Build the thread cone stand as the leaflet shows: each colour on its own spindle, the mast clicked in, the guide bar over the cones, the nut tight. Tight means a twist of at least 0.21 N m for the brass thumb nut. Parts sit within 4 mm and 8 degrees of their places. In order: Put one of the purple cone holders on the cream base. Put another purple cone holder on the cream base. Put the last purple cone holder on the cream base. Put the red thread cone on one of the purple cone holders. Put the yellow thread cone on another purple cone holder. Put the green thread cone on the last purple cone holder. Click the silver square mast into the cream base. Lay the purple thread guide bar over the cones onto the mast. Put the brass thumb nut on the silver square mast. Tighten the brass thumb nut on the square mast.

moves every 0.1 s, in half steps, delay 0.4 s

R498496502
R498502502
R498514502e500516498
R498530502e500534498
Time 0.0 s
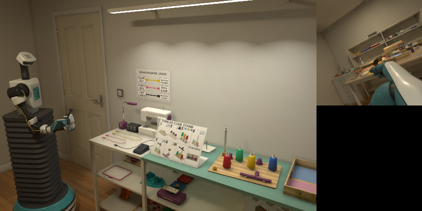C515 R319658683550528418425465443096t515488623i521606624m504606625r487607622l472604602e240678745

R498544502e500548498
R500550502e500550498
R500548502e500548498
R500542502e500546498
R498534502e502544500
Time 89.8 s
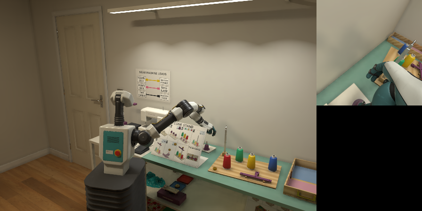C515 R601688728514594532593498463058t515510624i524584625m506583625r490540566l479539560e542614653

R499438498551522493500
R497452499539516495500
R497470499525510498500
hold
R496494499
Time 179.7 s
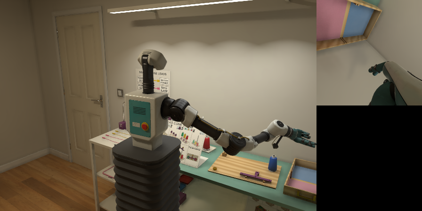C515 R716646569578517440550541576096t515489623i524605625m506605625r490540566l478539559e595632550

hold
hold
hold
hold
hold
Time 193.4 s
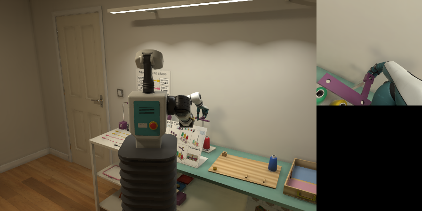C515 R587662746500600500568500573080t515501624i524596626m507596625r490543556l478541551e546636656

R498500498t501513500i499492501m500493500
Rt500504500i500497500m500498500
Rt500499500i500501500m500501500
Rt500497500i500504500m500504500
Rt500496500i500505500m500505500
Rt500488499i500505500m500509500r500498504l500500503
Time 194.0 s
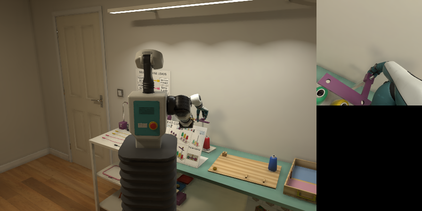C515 R587664746500600500568500573080t515501624i524596626m506596625r490543556l478541551e545637655

Rt500491499i500505499m500506500r500499503l500499503
Rm500503500r500498507l501498506
Rr500499504
Rr500500504l500500503
Rr500500502l500500502
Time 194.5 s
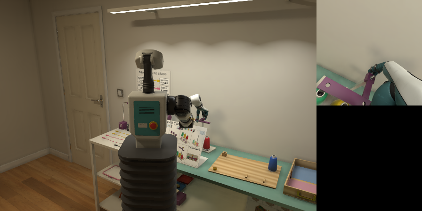C515 R587665746500600500568500573096t515491624i524603625m507604625r490542558l478541553e545638655

Rr500500502
hold
Rr500499501l500500501
Rr500499501
Rr500499501
Rr500500501
Rl501500500
hold
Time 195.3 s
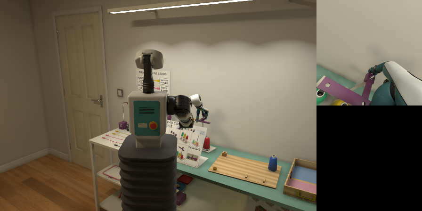C515 R587665746500600500568500573096t515489623i524603625m507606625r490540565l478539559e545638655

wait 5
R497492496
R497470496
R501446496500502498500
R520426486500504498500
R545426471500506500500
R581448452500510500500
R604478438500514500500
R609502422500518500500
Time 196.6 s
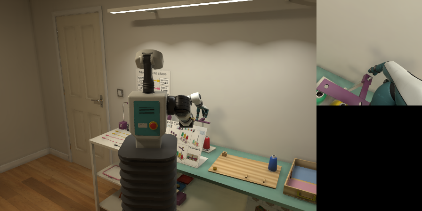C515 R587660746500600500569500573096t515489623i524603625m507606625r490540566l479539559e546636656

R600512414500520500500
R572528399500522500500
R544542388500524500500
R512558382500524500500
R492566381500524500500
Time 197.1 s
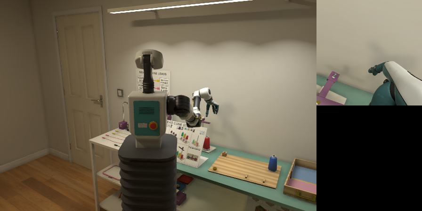C515 R609650734500600500576500565096t515489623i524603625m507606625r490540566l479539559e560636651

R472570385498522500500
R462572387498522500500
R457574390498522500500
R457574390498522500500
R457574392500522502500
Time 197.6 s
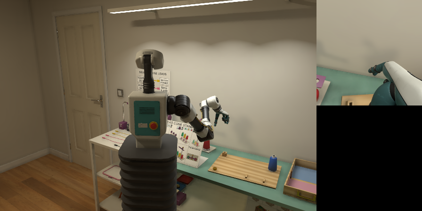C515 R619663705501600501588499548096t515489623i524603625m507606625r490540566l479539559e574651625

R457574392500522502500
R457574392500522500500
R456574394498522500500
R459570400498520500500
R463562411498518500500
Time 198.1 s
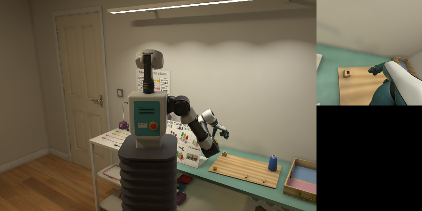C515 R609683677501600500595499530096t515489623i524603625m507606625r490540566l479539559e575661593

R471548430500514500500
R481534453500510502500
R490516478
R495504493498502500500
hold
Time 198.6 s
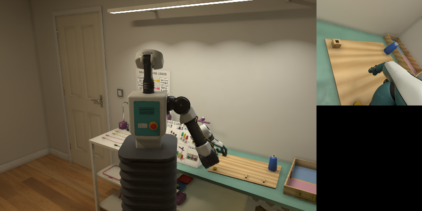C515 R599701650501600500599499512096t515489623i524603625m507606625r490540566l479539559e567663567

hold
hold
R498498502
R499500504
R499500506
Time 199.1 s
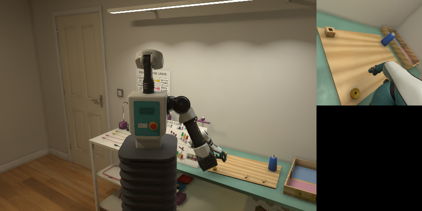C515 R597706643500600500600500507096t515489623i524603625m507606625r490540566l479539559e564662561

hold
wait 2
R496512503t500514501i500491500m500491500
R497528505t500516501i500489500m500488500
R497536505t500514501i500489500m500488500
R498534502t500512500i500490500m500488500
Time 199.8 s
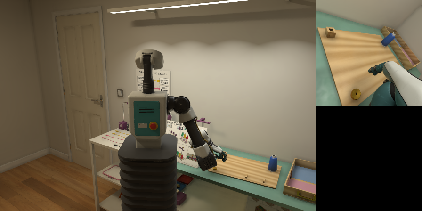C515 R597706644500600500600500507096t515489623i524603625m507606625r490540566l479539559e563663562

R498534502t500513500i500488500m500488500
R498532502t500512500i500489500m500488500
R496530503t500504500i500490500m500489500
R496528503t500502500i500495500m500495500
R498516502t500502500i500496500m500496500
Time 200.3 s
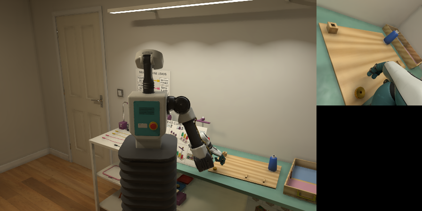C515 R597713644500600500600500507069t515506625i524590626m507591625r490540566l479539559e559665562

Rt500504499i500497499m500498499
Rt501516497i499491498m500492498r500500498l500500498
Rt500505499i500497499m500497499r500500499l500499500
Rt500497501i500503501m500501501r500500501
Rt500494501i500499501m500498501r500500501l500500501
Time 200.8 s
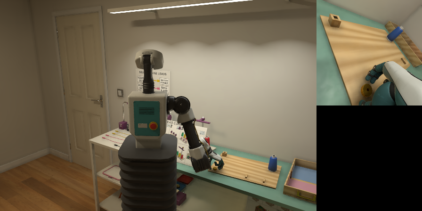C515 R597721644500600500600500507045t515516625i524576626m506577625r490540566l479539559e556667563

Rt500497501i500497501
Ri500495500m500495500
Ri500495500m500496500
Ri500495500m500496500
Ri500495500m500495500
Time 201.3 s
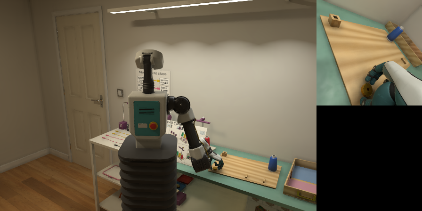C515 R597721644500600500600500507037t515521624i524573625m507574625r490540566l479539559e556667563

Ri500495500m500496500
Ri500494500m500495500
Ri500494500m500495500
Ri500494500m500495500
Ri500494500m500495500
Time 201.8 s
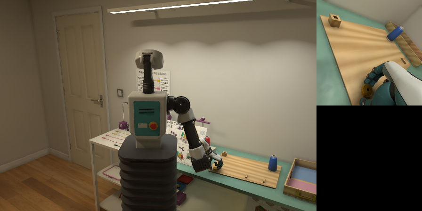C515 R597721644500600500600500507030t515521624i524565626m506566625r490540566l479539560e556667563

Rt500503500i500498500m500499500
Rt500509499i499497499m500499499
Rt501516497i499496498m500497498r500500497l500500497
Rt502519496i498493497m499494497l501500497
Ri498492496m499492496r500500497
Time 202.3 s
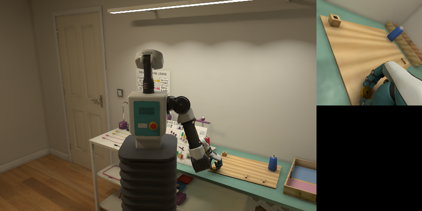C515 R597721644500600500600500507024t515520625i524557626m506559625r490540566l479539560e556667563

Rt502518496i498489496m499490496r500500497l501501498
R498500500t501518496l500500498
Rr500500497l500500498
Rt501519495r500500497l500500498
Rl500501498
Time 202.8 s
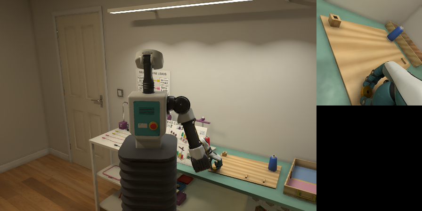C515 R597721644500600500600500507020t515523624i523558626m506560625r490540563l479539557e556667563

Rr500501497l500501498
R498500502l500501498
hold
Rr499501499l500501499
hold
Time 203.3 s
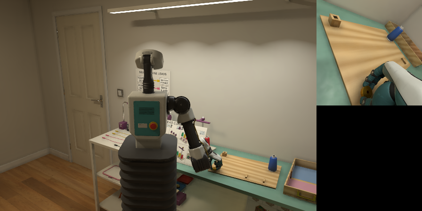C515 R597721644500600500600500507020t515523624i524557626m506559625r490540558l479540553e556667563

hold
R498476502r500502499
R500454508498496502500
R503444536493476507500
R507448568488456512500
R509452592485442515500
R511452602485434515500
R515444601488430514500
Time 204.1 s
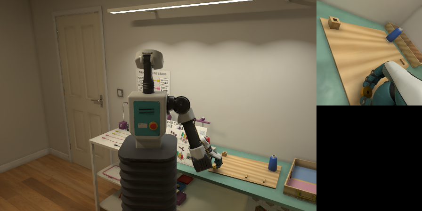C515 R597717645500600500600500508020t515523624i524557626m506559625r490543556l478542551e558666563

R522434596490430512500
R537424589493436507500
R554416583497444505500
R565410573499450506500
R569404562501452506500
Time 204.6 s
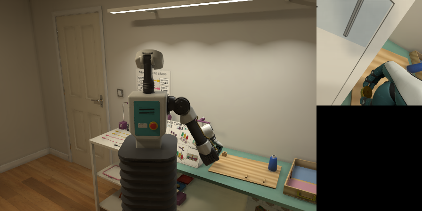C515 R599705666491598485582516555020t515523624i524557626m506559625r490543556l478542551e572663580

R571398552505454505500
R571396544507456505500
R573394531511458504500
R575394520515458505500
R575402510520460506500
